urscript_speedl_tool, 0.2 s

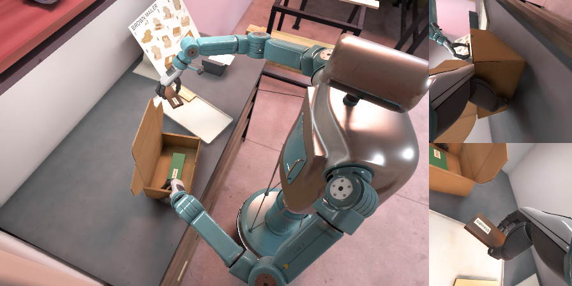R -147 855 821, -3 100 5, -85 0 -52, 44, tips 15 17 124, 22 76 125, 4 77 125. L -138 934 386, -65 75 4, -9 -2 -100, 4, tips 15 -33 124, 22 -51 125, 5 -52 125. Base. Camera 957, 4 83 55, 100 -5 0

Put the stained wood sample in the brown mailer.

speedl(in_tool([0.141, -0.036, -0.049, 0.03, -0.01, 0.29]), a=5) # right
rq_move(176) # right
set_thumb([0.000, 0.000, 0.000]) # right
set_index([0.000, 0.000, 0.000]) # right
set_middle([0.000, 0.000, 0.000]) # right
speedl(in_tool([0.000, 0.000, 0.000, 0.00, 0.00, 0.00]), a=5) # left
rq_move(255) # left
set_thumb([0.005, 0.000, 0.000]) # left
set_index([0.002, -0.006, 0.005]) # left
set_middle([0.002, 0.005, -0.002]) # left
set_base([0.000, 0.000, 0.00])
